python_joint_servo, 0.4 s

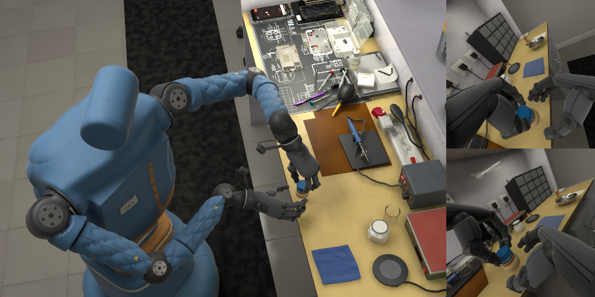R joints 65 -13 -85 80 -13 -60 147, 520 296 62, 25 88 -40, 96 -28 0, 64, tips 17 7 124, 27 87 125, 6 87 124, -16 87 121. L joints 48 65 -27 123 58 -79 32, 532 328 98, 0 0 -100, -99 17 0, 26, tips 17 -23 123, 25 -66 125, 6 -66 124, -14 -42 57. Torso joints 209. Camera 1028 -530 1527, -43 46 -78, 80 60 -9
right.servo_j([1.129, -0.232, -1.490, 1.396, -0.229, -1.042, 2.558])
right.gripper.move(0.064)
right.move_thumb(0.017, 0.007, 0.124)
right.move_index(0.027, 0.087, 0.125)
right.move_middle(0.006, 0.087, 0.124)
right.move_ring(-0.016, 0.087, 0.121)
left.servo_j([0.833, 1.133, -0.463, 2.145, 1.012, -1.374, 0.565])
left.gripper.move(0.026)
left.move_thumb(0.017, -0.023, 0.123)
left.move_index(0.025, -0.066, 0.125)
left.move_middle(0.006, -0.066, 0.124)
left.move_ring(-0.014, -0.042, 0.057)
torso.move(0.209)

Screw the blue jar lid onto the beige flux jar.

right.servo_j([1.131, -0.325, -1.474, 1.247, -0.233, -0.987, 2.554])
right.move_thumb(0.017, 0.006, 0.124)
right.move_middle(0.006, 0.088, 0.125)
right.move_ring(-0.017, 0.087, 0.121)
left.servo_j([0.834, 1.132, -0.463, 2.146, 1.013, -1.376, 0.565])
left.gripper.move(0.011)
left.move_thumb(0.021, -0.062, 0.108)
left.move_index(0.023, -0.047, 0.118)
left.move_middle(0.006, -0.048, 0.116)
left.move_ring(-0.013, -0.042, 0.057)
